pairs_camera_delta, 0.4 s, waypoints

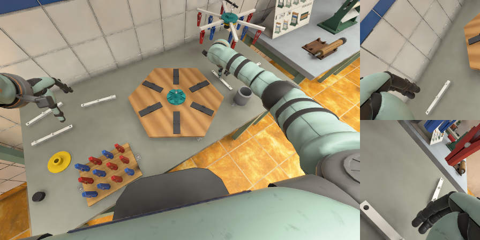R 226 -239 752, -1 48 88, 84 -47 27, 26, tips 13 20 104, 18 58 105, 4 59 105. L -323 -46 403, -2 48 88, 19 86 -47, 81, tips 13 10 103, 18 -89 104, 3 -90 105. Base. Camera 588, 2 -48 -88

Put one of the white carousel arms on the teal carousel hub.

R: position x=-1 y=+13 z=+28 rotation rx=+0.0 ry=+0.0 rz=-0.1 grip=+1 thumb thumb_x=+0 thumb_y=+0 thumb_z=+0 middle middle_x=+0 middle_y=+0 middle_z=+0 | L: position x=+0 y=+0 z=+0 | base forward=+0 left=+0 turn_left=+0.0
